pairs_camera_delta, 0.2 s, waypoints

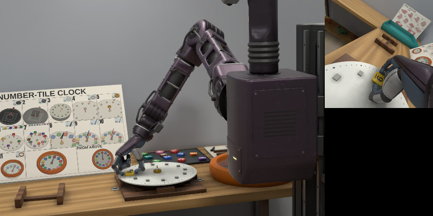R -95 197 1573, 11 99 -2, -98 10 -19, 18, tips 15 18 91, 14 60 92, 5 37 56, -9 35 49, -18 34 45. Base. Camera 1276, -4 -98 -17

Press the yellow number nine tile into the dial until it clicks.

position x=-1 y=-9 z=-2 grip=+1 thumb thumb_x=+0 thumb_y=+0 thumb_z=+0 index index_x=+0 index_y=+0 index_z=+0 middle middle_x=+0 middle_y=+0 middle_z=+5 ring ring_x=+0 ring_y=+0 ring_z=+2 little little_x=+1 little_y=+0 little_z=+3 | base forward=+0 left=+0 turn_left=+0.0
